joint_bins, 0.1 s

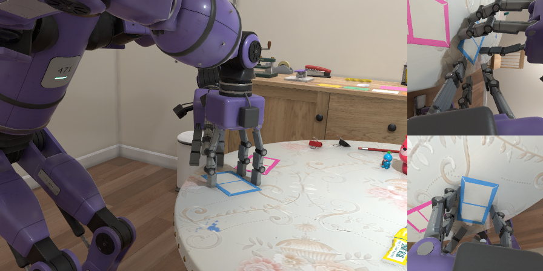R joints 128 51 -96 106 -86 71 -67, 551 11 769, 0 0 -100, -53 -85 0, 75. L joints 54 87 -44 140 48 -21 110, 469 54 788, 38 -75 -54, 25 -48 84, 28. Torso joints 276. Camera 876 -670 1061, -48 83 -27, 86 51 3

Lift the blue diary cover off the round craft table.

130 129 130 129 130 130 127 145 129 128 127 127 129 128 127 57 128
